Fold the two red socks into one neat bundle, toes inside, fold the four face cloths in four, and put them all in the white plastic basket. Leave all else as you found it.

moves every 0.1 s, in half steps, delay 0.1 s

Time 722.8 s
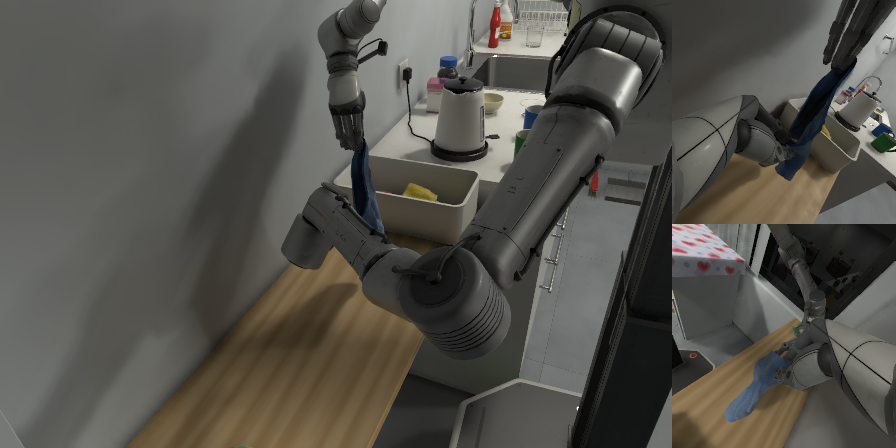C533 R505612505513599497483500401000t518548633i518563636m506557634r489555631e554518584 L501646478569552550560498420000t517457635i525445636m507445636r489449632e529599362

Rt503528485 Lt505463482
Rt503528485 Lt505463482
Rt503528485 Lt505463482
Rt503529485 Lt505463482
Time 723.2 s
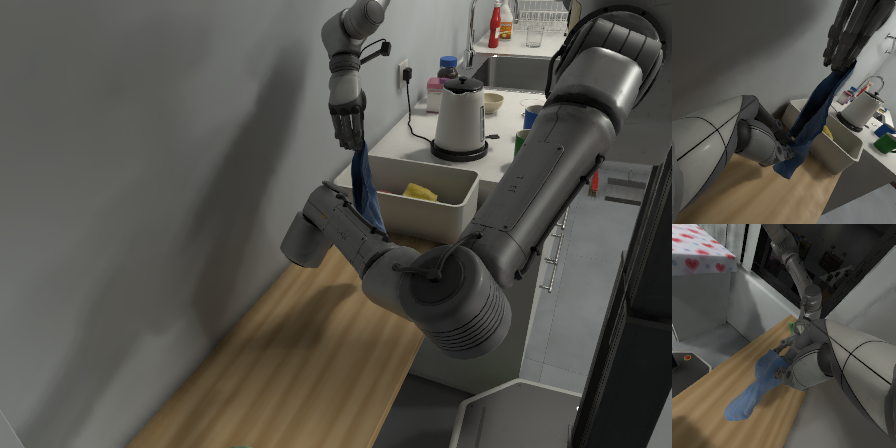C533 R505612505512599497481499402000t518548633i518563636m506557634r489555631e554518584 L501646478569552550560498420000t517457635i525445636m507445636r489449632e529599361

Rt503529485 L504498502t505463482
Rt503528485e499514506 Lt505463482
Rt503528485e501540523 Lt505463482
Rt503528485e504568539 Lt505463482
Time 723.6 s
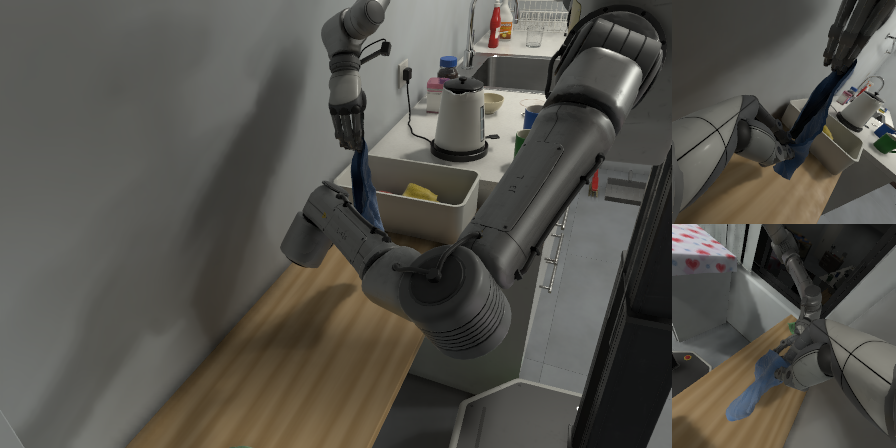C533 R505612504512599497481499402000t518548633i518563636m506557634r489555631e555520586 L501646478569552550560498420000t517457635i525445636m507445636r489449632e529599362

Rt503528485e507586545 Lt505463482
Rt503528485e507594541 Lt505463482
Rt503528485e507598533 Lt505463482
Rt503529485e508606527 Lt505463482
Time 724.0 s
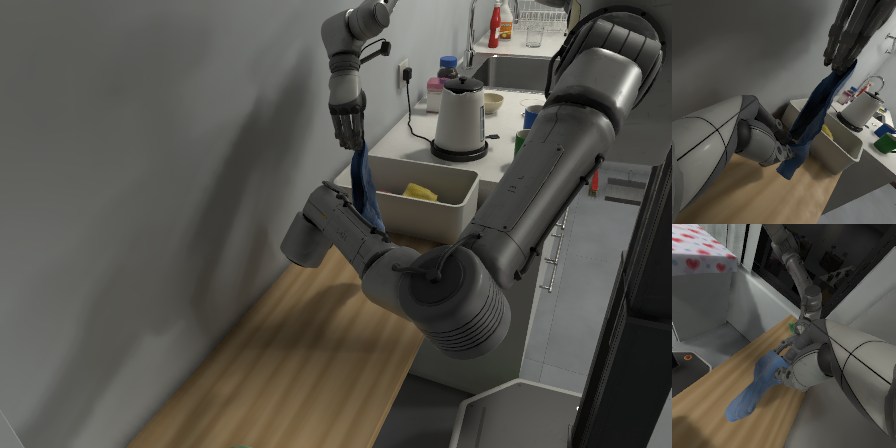C533 R505612505512599497481500402000t518548633i518563636m506557634r489555631e556538594 L501646478569553550560498420000t517457635i525445636m507445636r489449632e529599362

Rt503529485e508612518 Lt505463482e497502505
Rt503528485e509614509 Lt505463482
R504500502502504501500t503528485e510602503 L502498501499498502500t505463482
R502502505501516503500t503528485e514562508 L496494498497496505500t505463482
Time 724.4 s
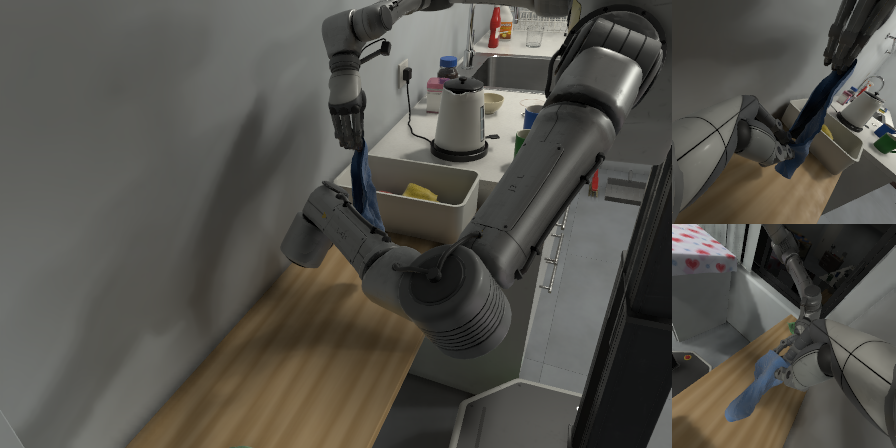C533 R505612505512599497481500402000t518548633i518563636m506557634r489555631e559560597 L501646478568553551560498420000t517457635i525445636m507445636r489449632e529599361

R501504507501526503500t503529485 L491492495493496508500t505463482
R501504510502530501500t503528485 L489490494492496510500t505463482
R503504511500532500500t503528485 L489488496492494511500t505463482
R500504512499532502500t503528485 L489486496492494511500t505463482
